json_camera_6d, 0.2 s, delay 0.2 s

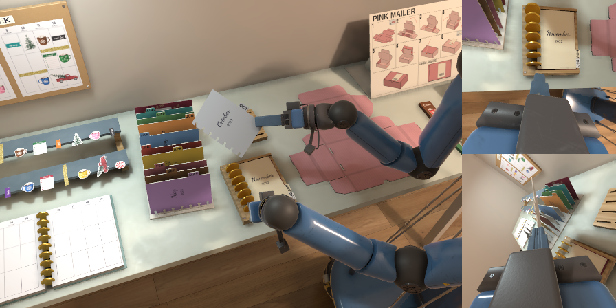R 80 -90 1149, -96 6 26, 25 -11 96, 1. L 81 147 1107, -12 10 99, 99 -11 13, 0. Base. Camera 1035, 3 -64 -77
{"right": {"position": [0.080, -0.090, 1.149], "rotation": [-0.090, -0.992, -0.088, 0.252, -0.108, 0.962], "gripper": 0.001}, "left": {"position": [0.081, 0.147, 1.107], "rotation": [-0.118, -0.989, 0.083, 0.986, -0.107, 0.128], "gripper": 0.000}, "base": [0.000, 0.000, 0.000]}

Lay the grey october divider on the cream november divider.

{"right": {"position": [0.135, -0.022, 1.154], "rotation": [0.133, -0.986, 0.098, 0.315, 0.136, 0.939], "gripper": 0.000}, "left": {"position": [0.081, 0.147, 1.107], "rotation": [-0.118, -0.989, 0.083, 0.986, -0.107, 0.129], "gripper": 0.000}, "base": [0.000, 0.000, 0.000]}
